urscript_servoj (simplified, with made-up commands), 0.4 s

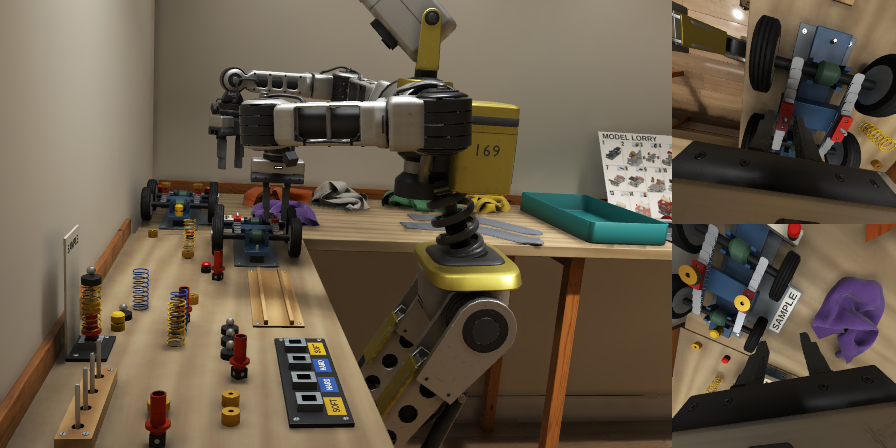R joints 112 74 -111 88 -84 90 -124, 430 -459 150, 0 0 -100, -68 -73 0, 44. L joints 84 -17 -92 81 -95 89 13, 307 -171 83, 0 0 -100, 100 9 0, 26. Torso joints 372. Base. Camera 291 1311 384, -8 -98 -21, -100 6 7
right: servoj([1.9510, 1.2971, -1.9365, 1.5357, -1.4671, 1.5739, -2.1714])
right: rq_move(153)
left: servoj([1.4727, -0.2960, -1.5988, 1.4137, -1.6661, 1.5588, 0.2292])
left: rq_move(194)
set_torso([0.372])
set_base([0.000, 0.000, 0.0000])

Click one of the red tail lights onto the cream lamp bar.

right: servoj([1.9552, 1.2517, -1.9161, 1.5515, -1.4502, 1.5935, -2.0753])
left: servoj([1.5181, -0.2596, -1.5496, 1.4579, -1.6274, 1.6011, 0.2512])
set_base([0.000, 0.000, 0.0001])
